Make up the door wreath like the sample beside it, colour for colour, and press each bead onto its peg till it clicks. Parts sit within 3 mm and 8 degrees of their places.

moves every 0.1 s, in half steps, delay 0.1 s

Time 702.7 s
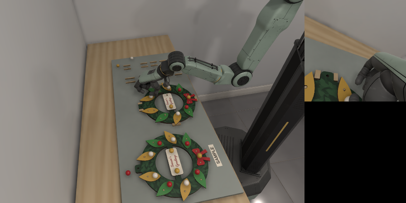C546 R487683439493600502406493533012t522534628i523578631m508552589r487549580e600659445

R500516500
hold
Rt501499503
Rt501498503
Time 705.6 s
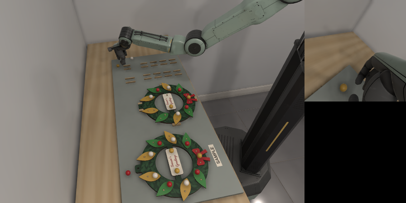C546 R445681510499600502456498590014t522533629i523579631m508552589r487549580e547627465

R485512504500502500500
R472522508
R475528506
R486530502
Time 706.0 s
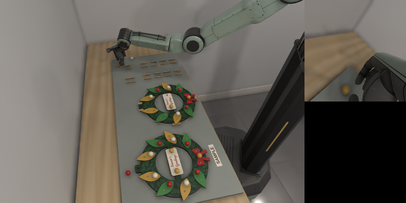C546 R442684511499600502457498590014t522533629i523579631m508552589r487549580e543622466

R494526499
R498522500
R500522500
R500518500
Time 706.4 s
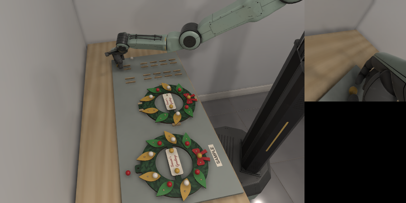C546 R440690511499600502456498590014t522533629i523579631m508552589r487549580e540618466

hold
R502506500t501501500
hold
hold
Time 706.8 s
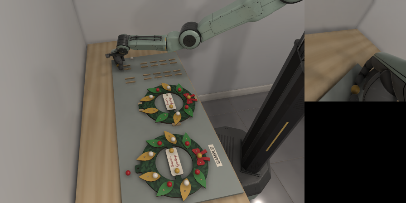C546 R439692511498600502456498590014t522533629i523579630m508552589r487549580e540617467

Rt501503500i500497500
Rt501505500i501495500
hold
Ri500495500
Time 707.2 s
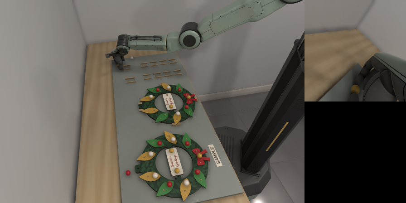C546 R439692511498600502456498590010t522535629i524576630m508552589r487549580e540618467

Ri500495500
Rt500503500i500495500
Rt500500499i500499499
Rt500502498i500498498m500500497r500500497
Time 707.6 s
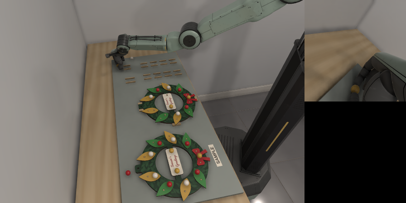C546 R439692512498600502457498590007t522536629i524572631m508552589r487549580e540618467

Rm500500496r500500496
Rt501504499i501496499m500500496
Rm500500496r500500497
Rm500500496r500500497
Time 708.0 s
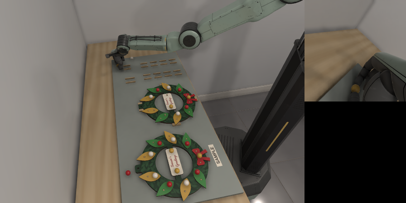C546 R439692511498600502457498590006t522537628i524573629m508552585r487549576e540618467

hold
R500500500i500496499m500500496r500501497
R500492500
R502476498t500503499i500497499m500500496r500501497
